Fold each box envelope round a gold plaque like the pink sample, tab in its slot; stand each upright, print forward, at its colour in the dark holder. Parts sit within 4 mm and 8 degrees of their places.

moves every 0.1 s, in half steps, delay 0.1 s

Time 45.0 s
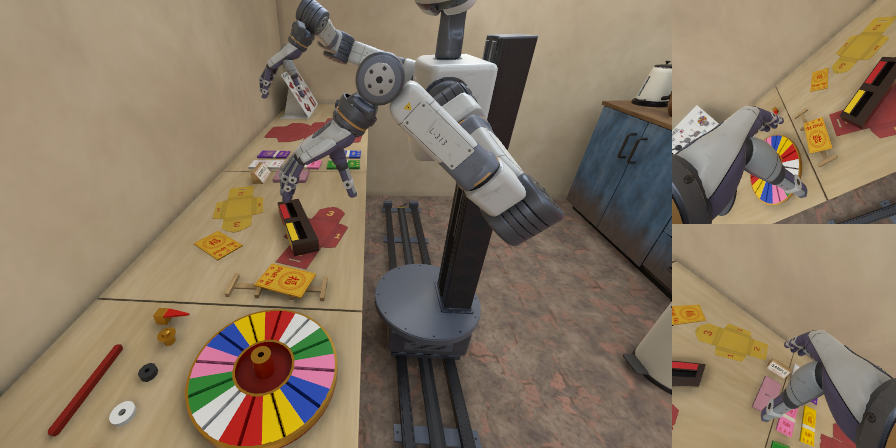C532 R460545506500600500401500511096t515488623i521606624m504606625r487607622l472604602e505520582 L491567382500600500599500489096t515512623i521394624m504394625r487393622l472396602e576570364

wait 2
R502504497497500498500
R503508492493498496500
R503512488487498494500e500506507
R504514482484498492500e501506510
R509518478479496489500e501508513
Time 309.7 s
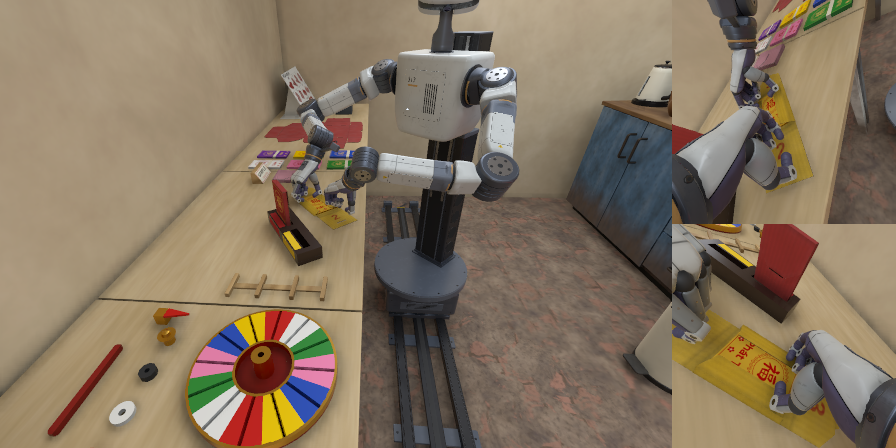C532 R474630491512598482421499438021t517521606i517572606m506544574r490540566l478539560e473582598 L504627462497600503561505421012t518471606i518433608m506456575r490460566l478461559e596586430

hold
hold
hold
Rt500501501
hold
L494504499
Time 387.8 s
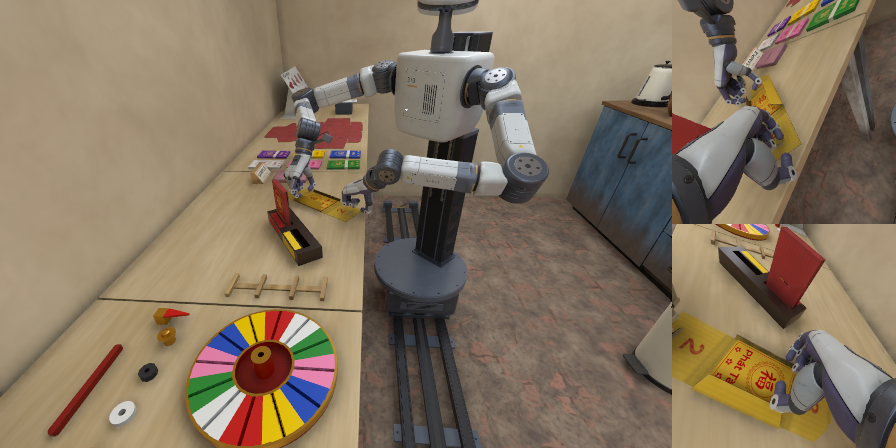C532 R471625492520598491435506424021t516522607i517573607m506543574r490540566l479539560e469570598 L513629470494600506574509433012t517472607i517434607m507456575r490460566l479461559e609586427

R491502504506500494500 L460510538
R493502503505500496500 L474516526502498504500
R494500501505500496500 L486520515504500505500
R499502502 L497522505
R498502503505500496500 L499522502
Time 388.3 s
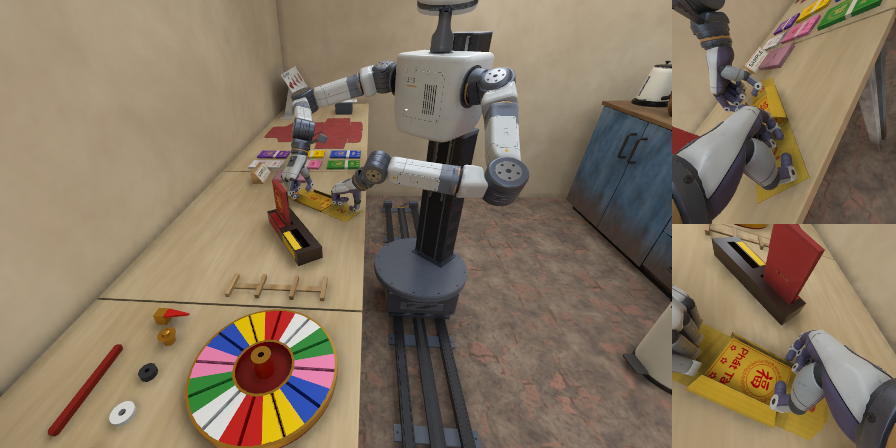C532 R469626493524597495435512425021t516522607i517573607m506543574r490540566l479539560e469570597 L506632477492599507575511435011t517472606i517434607m507456575r490460566l479461559e603589430

R500506504509500494500
R501506506511500490500 L501520498t501502502
R506508506510500492500 Lt501502503
R506506509509500494500
R506506509 Lt501503503
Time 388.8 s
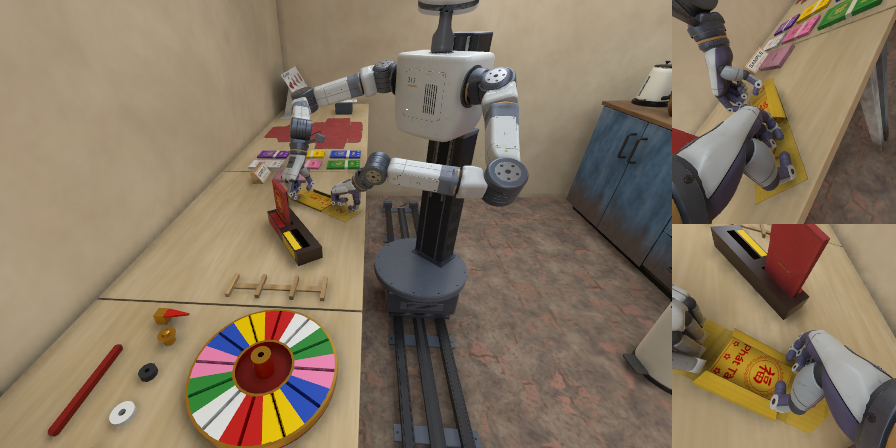C532 R470626495529596501436521426021t516522607i517572607m506543574r490540566l479539560e468569596 L505633477491599507575512435010t517470604i517434607m507456575r490460566l479461559e603590430

R506508509502500497500 Lt501504504
R505510508497500501500i500499501 Lt502504505
R504510505494500506500 Lt502504505
R504512505487500513500 Lt502505505
R502514504483500515500 Lt502505505
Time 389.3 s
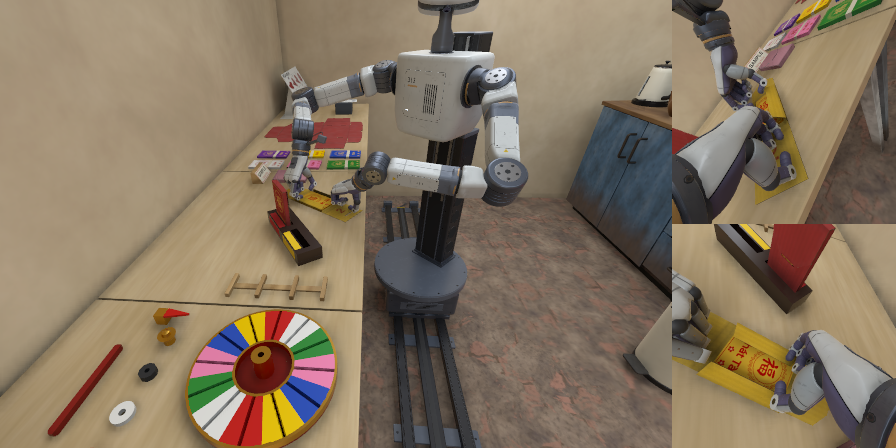C532 R472628497528596501436519426020t516522606i517572608m506543574r490540566l479539560e469570599 L505632477491599507575512435010t517471604i517434607m507456575r490460566l479461559e603590430

R502516504485500512500t500499500 Lt501506506
R502514501489500507500
R500514500492500505500
R500514500t500498500i500501500 Lt502506506
R500514500 L501514498t502507506
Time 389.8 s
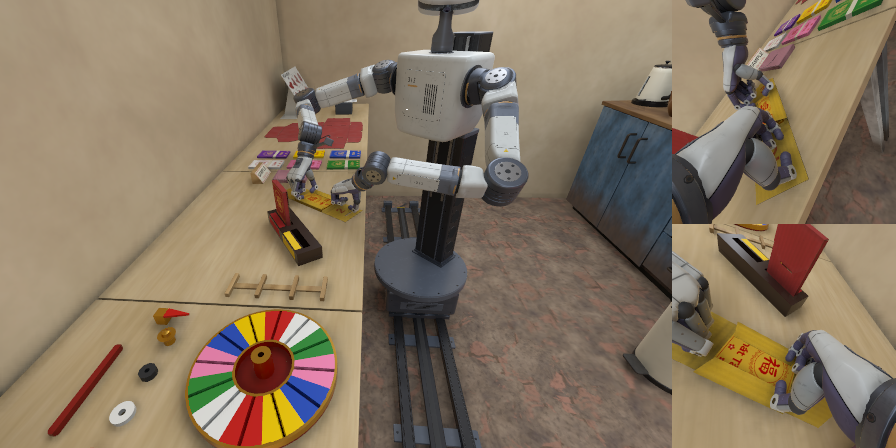C532 R472630497519598490435505425019t516523606i517571607m506543574r490540566l479539560e470573603 L505632477491599507575512435011t517471605i517434607m507456575r490460566l479461559e603590430

L501506498
Rt501498501 L505498496499500497500e501490494
Ri499502502 L511490490498500496500
Rt500498501i499503502 L524488477t501506502
Rt500498501i499503503 L533486466t500503500
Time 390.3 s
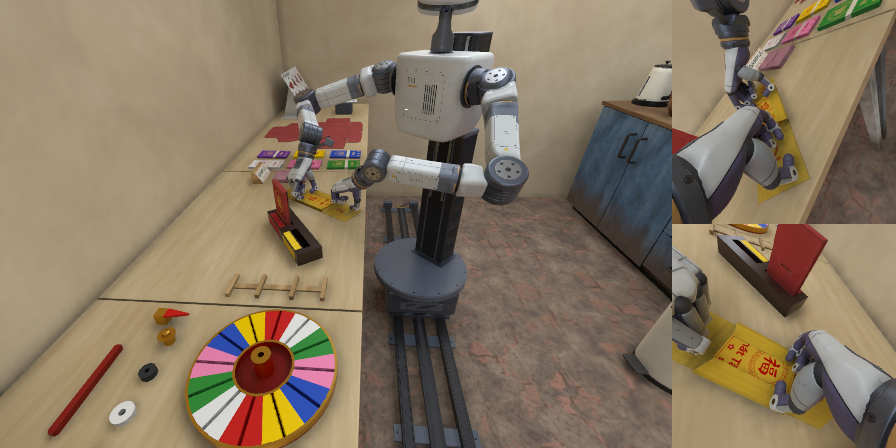C532 R472630497519598489435504424020t517522606i517570606m506543574r490540566l479539560e470573604 L506631477493600506575510435015t519475610i517434607m507456575r490460566l479461559e603588429

Ri499504503 L533492462499500497500t499497496
Rt500498501 L528498466t498495496
Ri499504503 L517502480t499495496
hold
Ri499505503
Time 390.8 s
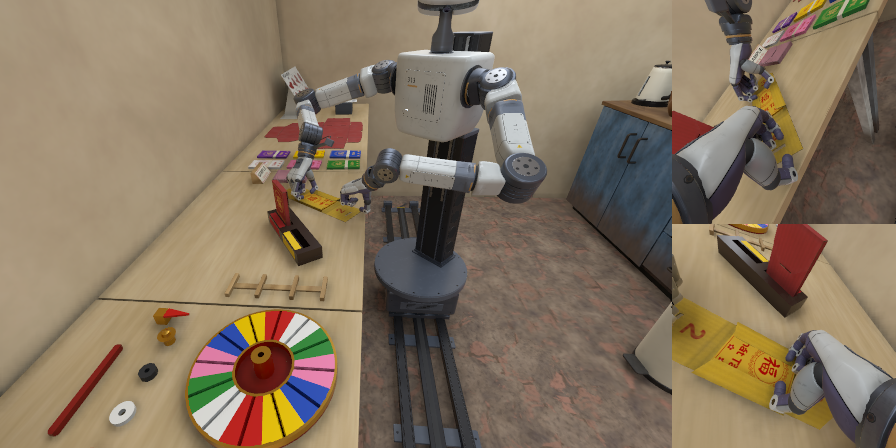C532 R472630497519598489435504424021t517521606i517571607m506543574r490540566l479539560e470573604 L514629469494600506575508435013t518473607i517434607m507456575r490460566l479461559e611585426

Ri499505503 Lt500499500
hold
Ri499505503
hold
hold
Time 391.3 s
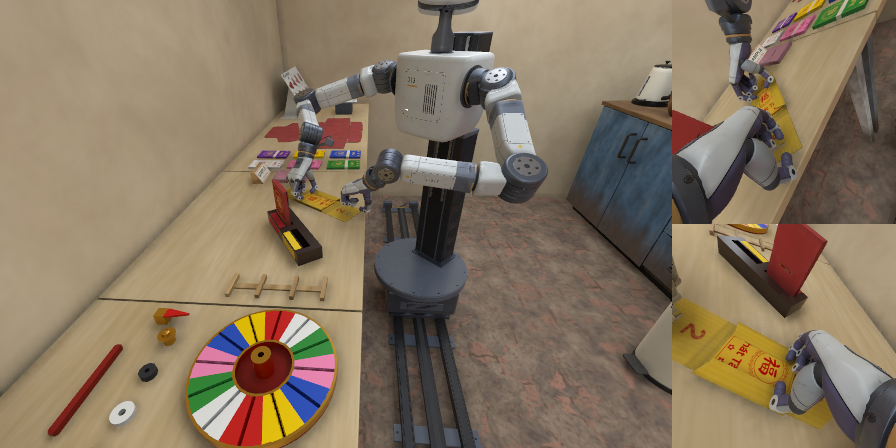C532 R472630497518598489435504424021t517521607i517572607m506543574r490540566l479539560e470573604 L514629469494600506575508435012t518472606i517434607m507456575r490460566l479461559e611585426

Ri499504503
hold
hold
hold
Rt500499500
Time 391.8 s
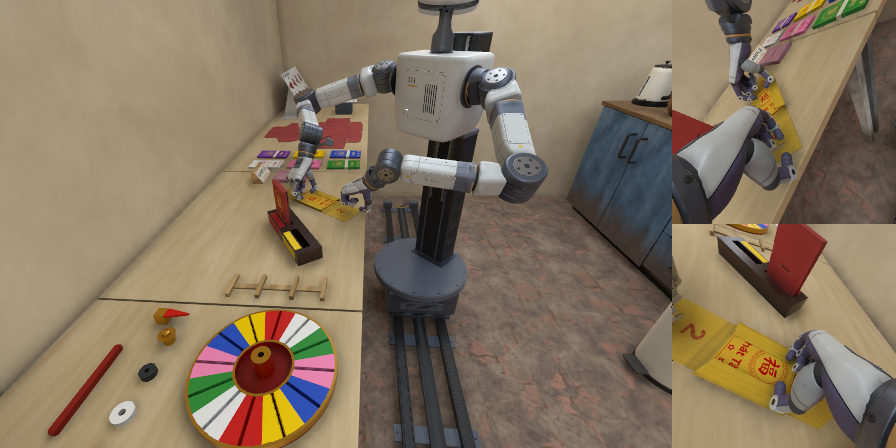C532 R472630497518598489435504424022t517521607i516573608m506543574r490540566l479539560e470573604 L514629469494600506575508435012t518472606i517434607m507456575r490460566l479461559e611585426

L498504499498500499500
Ri499503502 L494514501496500495500
L492522502494502491500
L492522502
L494518501
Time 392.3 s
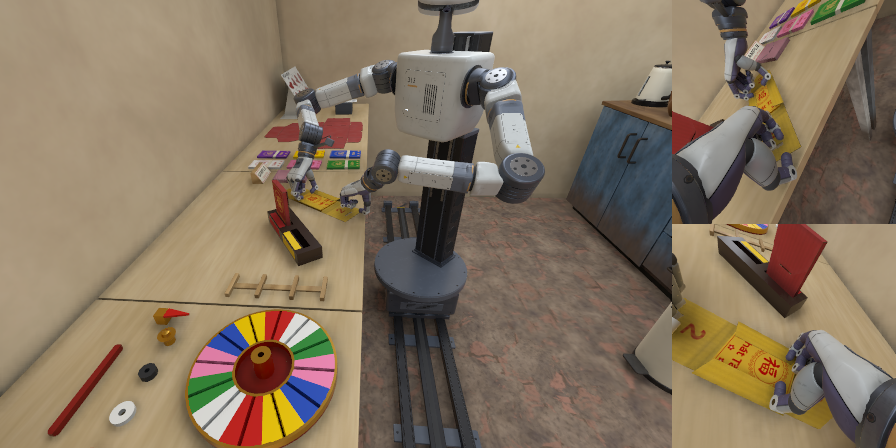C532 R472630497518598489435504424022t517521606i516573608m506543574r490540566l479539560e470573604 L513631469497600503575505434012t518472606i517434607m507456575r490460566l479461559e609586427

Ri499502502 L496510502
L495508504498500499500
L492508505i500499501
L492506505
L495500504i499498502
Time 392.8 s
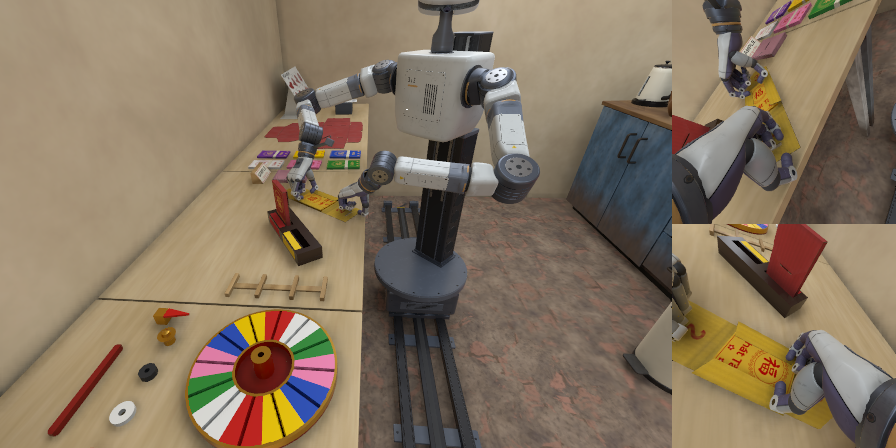C532 R472630497518598489435504424022t517521606i516573608m506543574r490540566l479539560e470573604 L512633469498600501575502434012t518473606i518435607m507456575r490460566l479461559e607586427

L495492504t499499500
L494482506
Rt501500500i500501501 L494472506502500501500t499498499
L491466506503500502500
L487462509502500504500t499497498i500501500
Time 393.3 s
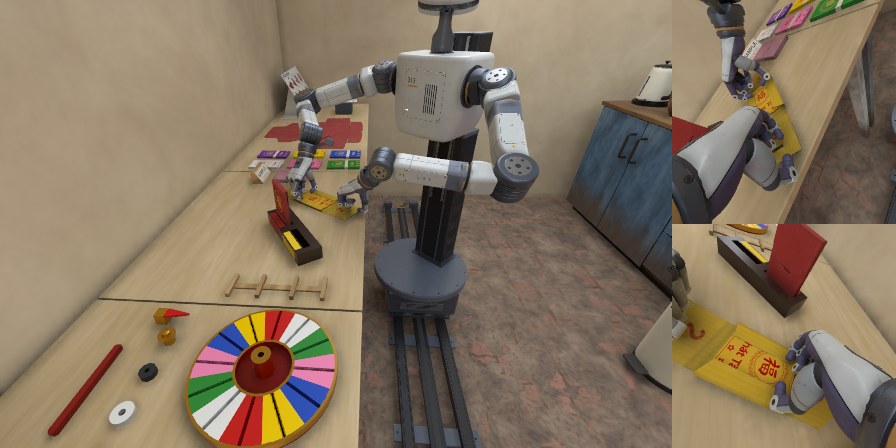C532 R472630497518598489434504425021t517522606i517573608m506543574r490540566l479539560e470573604 L512629470498600502575503434014t518474608i517433608m507456575r490460566l479461559e606585427

L484458511504500505500t499496497i500501499
Rt500499500 L481456516507500507500
L476458520510500511500t498495497
Ri500501502 L471460524510500511500t498495498
L467466527510500511500t499495499e482496503
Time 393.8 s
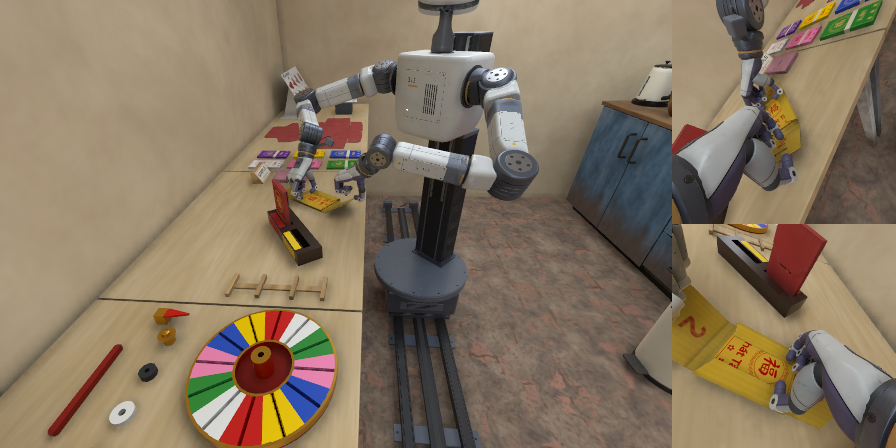C532 R472630497518598489434504425021t517522606i517573607m506543574r490540566l479539560e470573604 L509619473493600506575509434013t517473606i517434608m507457575r490460566l479461559e604583426

Rt499499501 L472472522510500511500
L494486501511500512500
L517504480511500512500t500499501
L533528466511500512500t500502501
L537548467510500511500t501503501
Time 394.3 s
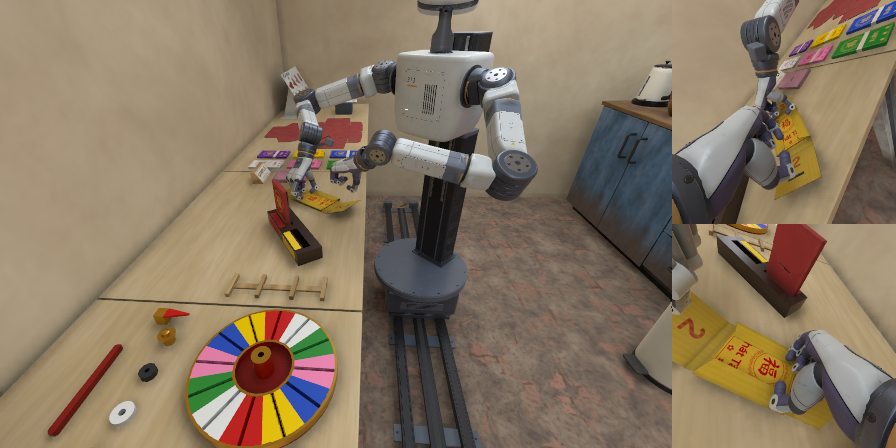C532 R472630497518598489434504425021t517522606i517572608m506543574r490540566l479539560e470573604 L505614476483598515573522436008t517469605i517434608m507457575r490460566l479461559e606584426

L532562471508500510500
L524564477507500507500
Ri499501502 L513560487506500506500
L503550495504500505500
L495530504
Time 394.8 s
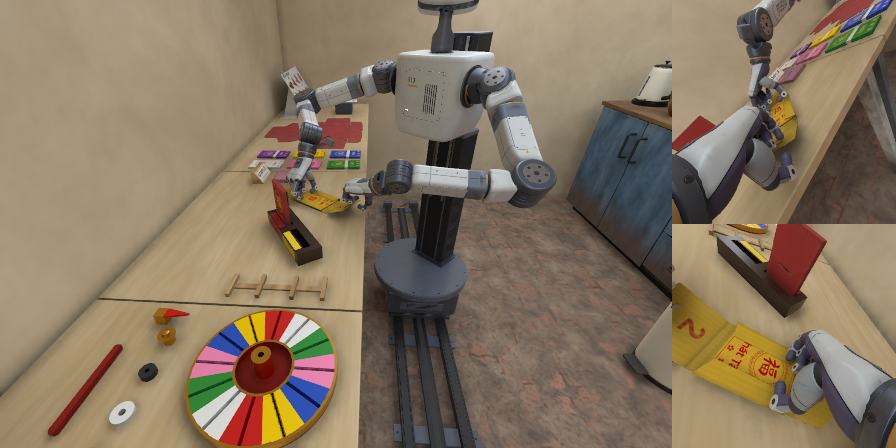C532 R472630497518598489434504425021t517522607i517572608m506543574r490540566l479539560e470573604 L512628469475594522571533438011t518471606i517434608m507456575r490460566l479461559e620592429

L487510509
L486496510499500497500t500501501
L485484512498500496500
Rt499498500 L482472514496500495500
L478468520494500494500
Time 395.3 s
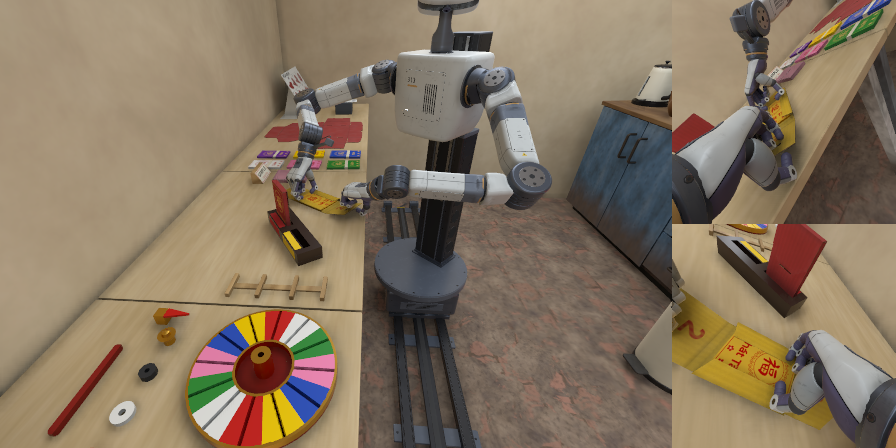C532 R472630497518598489434504425021t517522607i517572608m506543574r490540566l479539560e470573604 L510628472476595521571532438012t518472607i517434608m507457575r490460566l479461559e616592429

L472470522494500494500
L469474528496500495500
L467480527e458488500
Re498496496 L471484524
Rt500498500 L473482521502500501500
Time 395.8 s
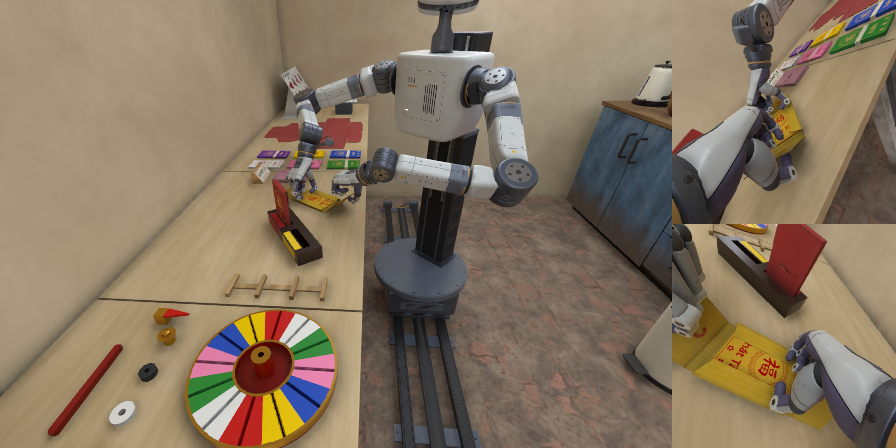C532 R472630497518598489434504425021t516521606i517572608m506543574r490540566l479539560e470572603 L503622478480596518572527437012t518473607i517434608m507457575r490460566l479461559e605589429

L477480518502500504500
L477478518506500506500t500499499
L477478518510500511500
Rt500498501 L475476522515500517500
L471476524520500522500
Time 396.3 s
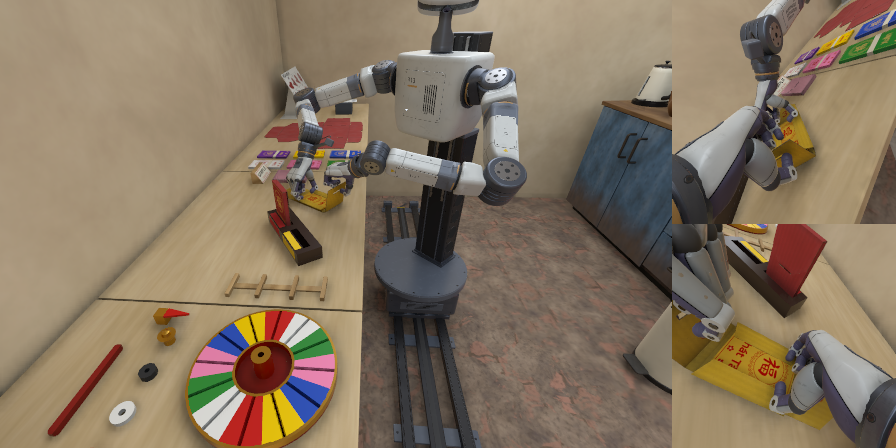C532 R472630497518598489435504425022t516521606i517572608m506543574r490540566l479539560e470572603 L498617482476595521571532438013t518473607i517434608m507457575r490460566l479461559e601589430

Ri499502501 L466478528524500526500t499497498r501501499
L467486527524500526500
L478492517515500517500t499498499
hold
hold
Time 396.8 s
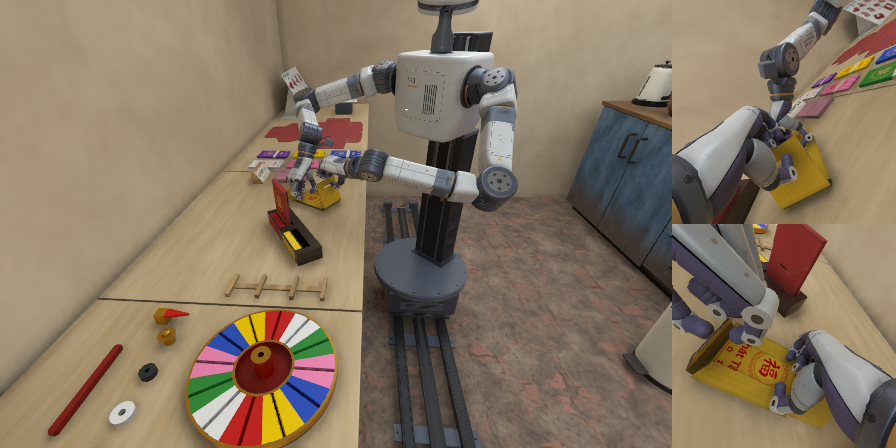C532 R472630497518598489435504425022t516520606i517572607m506543574r490540566l479539560e470572603 L490612489459584537563555445013t517473607i517434608m507456575r491460566l479461559e601598436

hold
L497502501502500504500
Ri499502502 L487506513514496516500
L478512524525494528500
Rt501498500 L474524526521496523500
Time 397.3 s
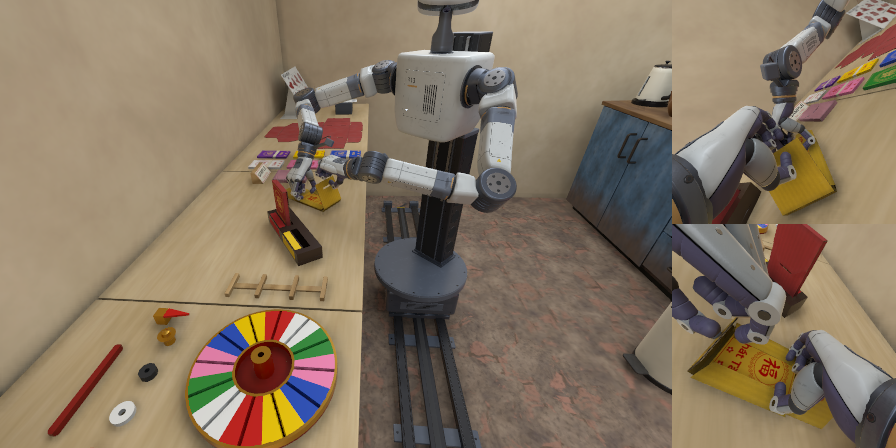C532 R472630497518598489435504424022t516520606i517572607m506543574r490540566l479539560e470572603 L489611490455580539560560447011t517471606i517434608m507456575r491460566l479461559e601600438

L477534518508498510500
Rt501497500 L489540507493498493500
Ri499503503 L502544497485500483500t500501501
L512540489480500476500e493460462
Rt501497501 L517536485479500473500e492454460
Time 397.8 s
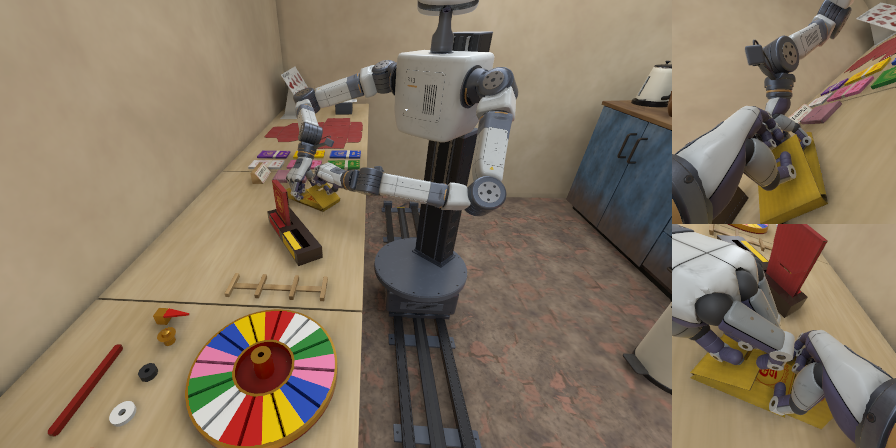C532 R472630497518598489435504424023t517519606i517572607m506543574r490540566l479539560e470572603 L485619494450576541558565451010t517471606i517434608m507456575r491460566l479461559e601607444

L519528481476500474500t501502501
Rt502497500 L522526480478500475500
L526528476482500477500
L530532474486500482500
L521526482490500486500
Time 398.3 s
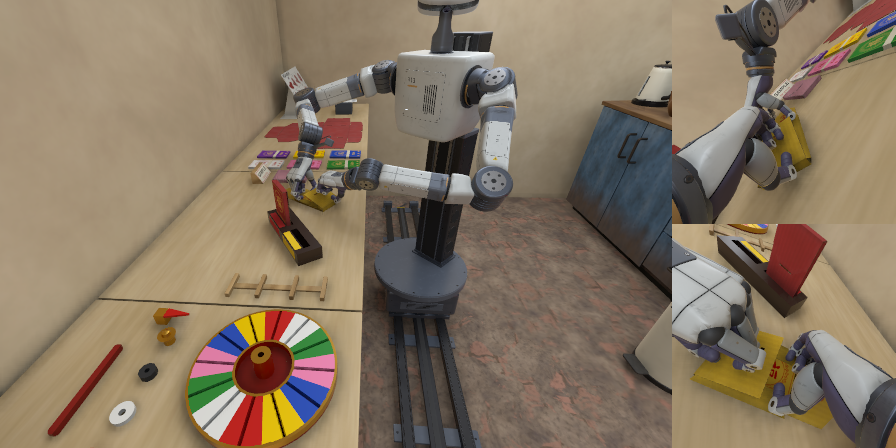C532 R472630497518598489435504424024t518518607i517572608m506543574r490540566l479539560e470572603 L491627489469591526570541441010t517471606i517434608m507456575r491460566l479461559e599597436

Rt501497500 L507518493491500487500t500503501
L496508500494500491500
L494504501493500493500
Rt502497500 L496506502494500491500
L497508501494500491500i500499501
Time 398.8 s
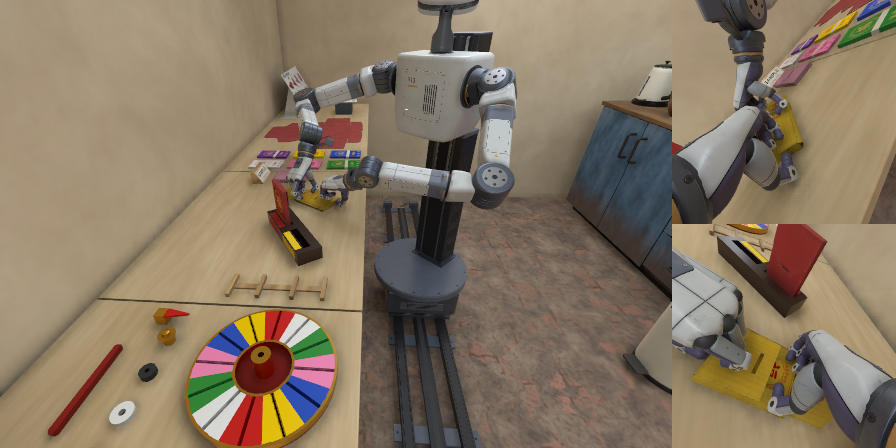C532 R472630497518598489435504424025t518518607i517572608m506543574r490540566l479539560e470572603 L494630486478596518574529439012t518473606i518435607m507456575r491460566l479461559e598594434

L498514499495500492500t500499500
Rt501497500 L500518500
Ri499503501 L500518500i499498503
Rt498504500i500502501
Rt497506499i500501501 Li499498504
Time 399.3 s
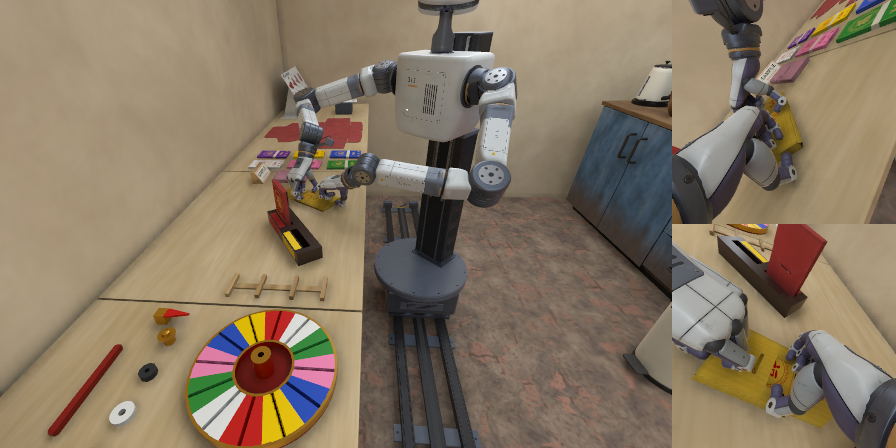C532 R472630497518598489435504424028t520515607i516573608m506543574r490540566l479539560e470572604 L494631486481597515575524438012t518472606i518435605m507456575r491460566l479461559e596593434

Li499498505
hold
Rt499501500i500500502 L501518498i499497506
L502520497
L505520496
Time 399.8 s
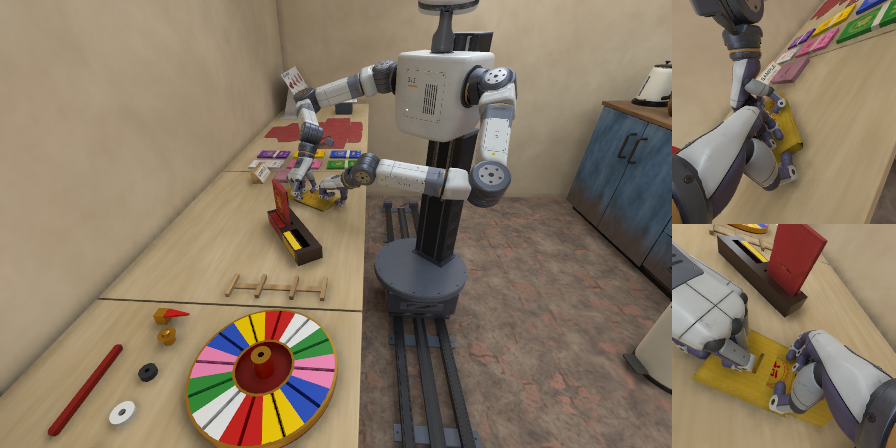C532 R472630497518598489434504425022t517521606i517573608m506543574r490540566l479539560e470572604 L494631486481597516575525438011t518472606i518435606m507456575r491460566l479461559e596593434

L505522496
Ri500499502 L506522494i499497505
L506522494
L507522493i499498505
Ri500499501 L507524493
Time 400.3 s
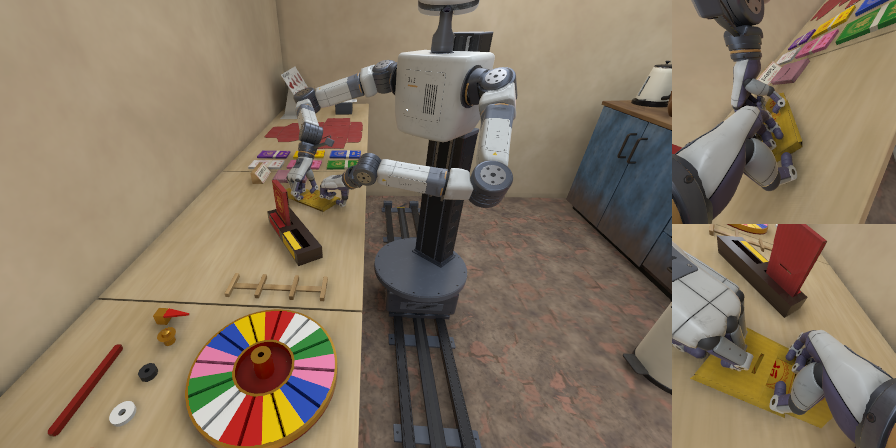C532 R472630497518598489434504425022t516521606i517573608m506543574r490540566l479539560e470572603 L495630486481597516575525438013t518472606i517432608m507456575r491460566l479461559e597593434

L507524493i499500504
Li499501503
L504526493i500503503
Ri500498501 Li500504502
Li500505502
Li500506501
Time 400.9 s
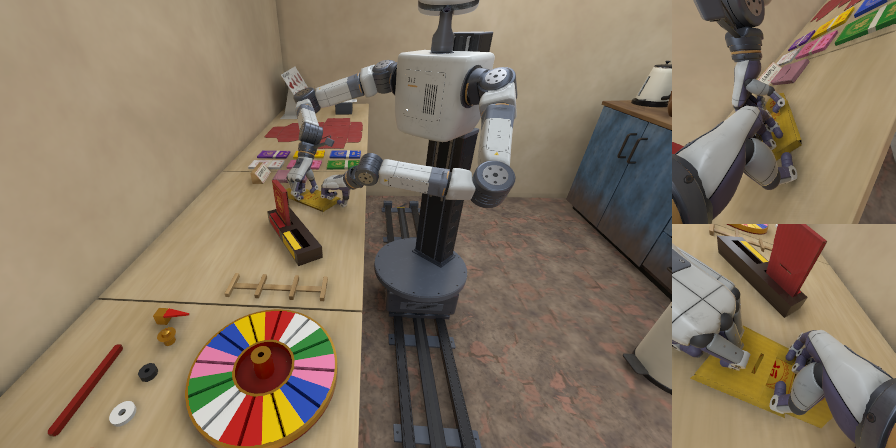C532 R472630497518598489435504424021t516521606i517572608m506543574r490540566l479539560e470572603 L496630486480597516574526438014t518472606i517430609m507456575r491460566l479461559e598593434

hold
Ri500499500 Li501507501
L504524493i501508500
L504522493i501509500
L505520492
L505518492i501509499
L507518493i501508500
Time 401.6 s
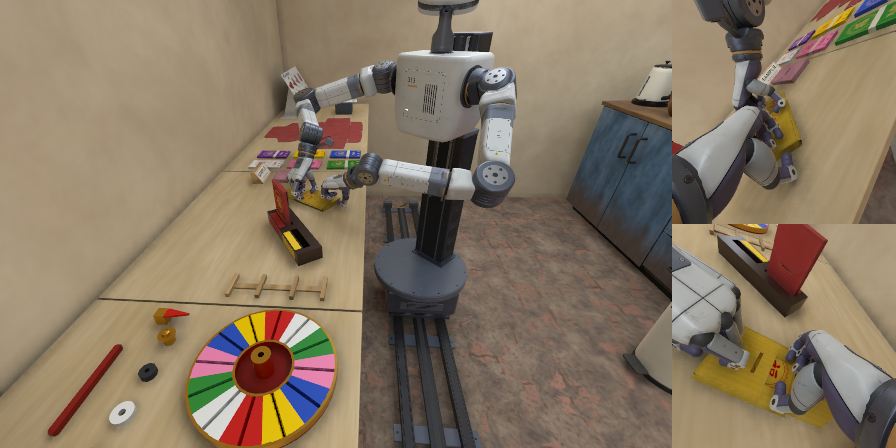C532 R472630497519598489435504424021t516521606i517572607m506543574r490540566l479539560e470572603 L496630485481597516575525438011t518472606i517435608m507456575r491460566l479461559e598593433

Ri499500502 L505514496i500504500
hold
Li500503500
hold
Ri499501502
Li500502500
L502514497
L501514498
L498514499i500502501
Ri499502502 Li500501501
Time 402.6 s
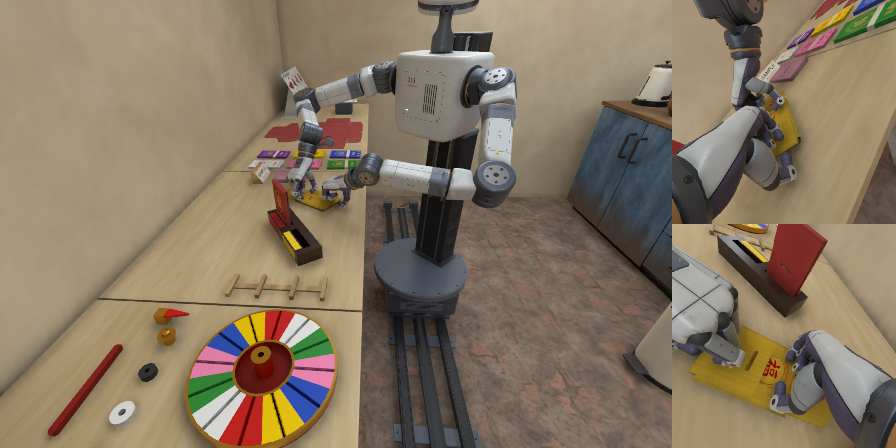C532 R472630497518598489435504424021t516521606i517571608m506543574r490540566l479539560e470572603 L496631485482597516575524438011t518472606i518436607m507456575r491460566l479461559e598593433

R500508500 L498514499
R500500500 L497514501i500500502
R500490500 Li500499502
R498478499 Li499498503
R496472502502490501500i500500499 L499512502i499497503
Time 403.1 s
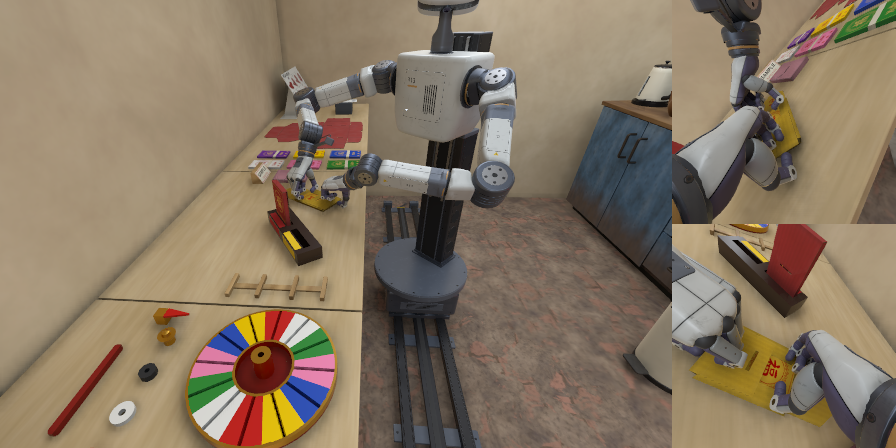C532 R472628497519598490435505425022t516521606i516573610m506543574r490540566l479539560e470571603 L496631485482597516575524438010t518472606i518437606m507456575r491460566l479461559e598593434

R489478510502472504500i500499498 Li499496504
R484486518500452507500 Li499495504
R480488525499438509500 Li498495504
R478488528496430510500 Li498494505
R476492530496426510500 Li498493505
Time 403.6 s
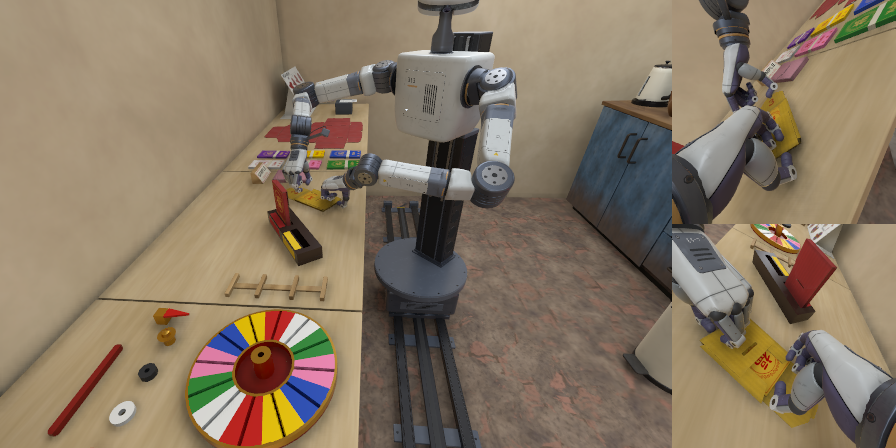C532 R469623502515599498470502405021t517521606i517572608m506543574r490540566l479539560e470565609 L496631485482597515575524438010t518472606i518437606m507456575r491460566l479461559e598593434

R474498531496424510500
R475504532495426508500 Li498492505
R475512532492426509500
R475518532490424508500 Li498491506
R476522530491424506500e498516477
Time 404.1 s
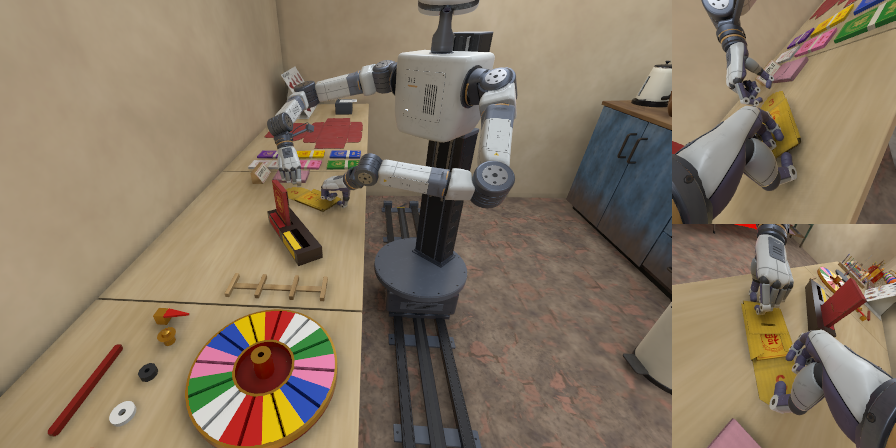C532 R463624511508600500534497406021t517521606i517572608m506543574r490540566l479539560e470567610 L496631485482597516575524438011t518472606i518436606m507456575r491460566l479461559e598593434

R479524529490424505500e496514469 Li498491506
R481522526491432504500 Li498491505
R483518520492446502500
R488512511494466501500
R495506504497484501500 Li498493505
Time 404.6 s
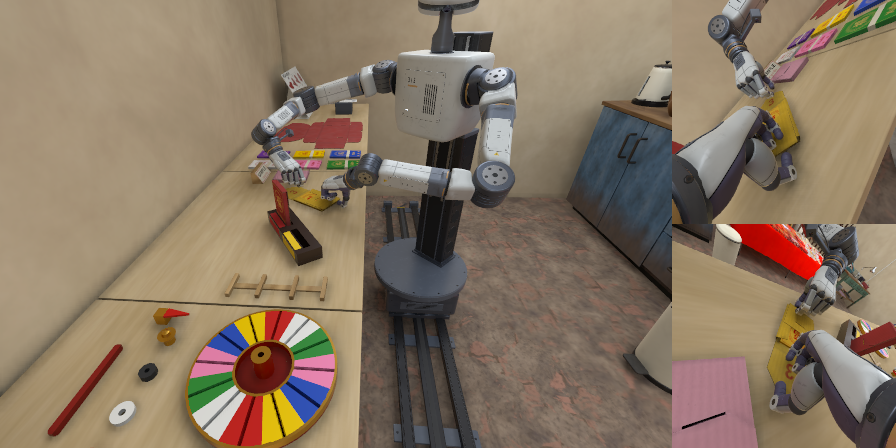C532 R459628516506600496576493435021t517521606i517572608m506543574r490540566l479539560e469570603 L496631485481597516575524438012t518472606i517433608m507456575r491460566l479461559e598593434

R497502501
hold
Li498494505
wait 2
R496504500
Li498495504
hold
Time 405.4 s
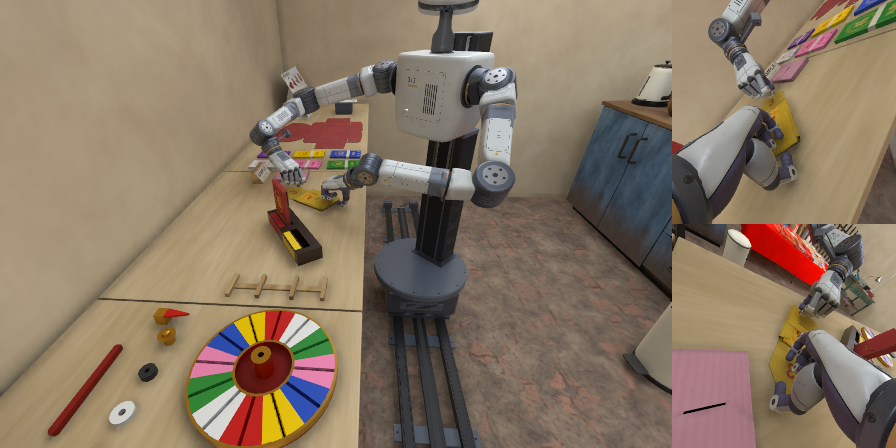C532 R458629517505600496577493436021t517521606i517572608m506543574r490540566l479539560e469570603 L496631485481597516575524438012t518472606i517433608m507456575r491460566l479461559e598593434

hold
L499512502
L499510502498498499500
L498506503
R498502499 Li499496503
L495504504
L494506506
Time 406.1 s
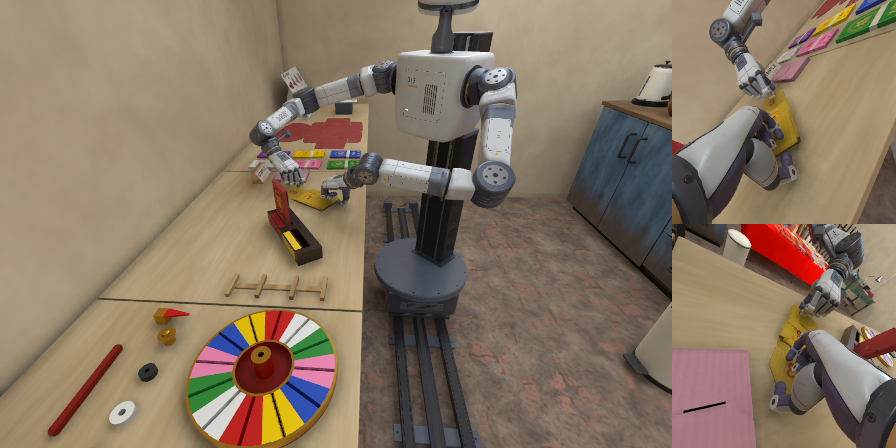C532 R458629516506600496577493436021t517521606i517572608m506543574r490540566l479539560e469570603 L496630485481597515575524439012t518472606i517433609m507456575r491460566l479461559e598593434

L494506506i499497502
L495506504
hold
L498508503
L499512502i499498501
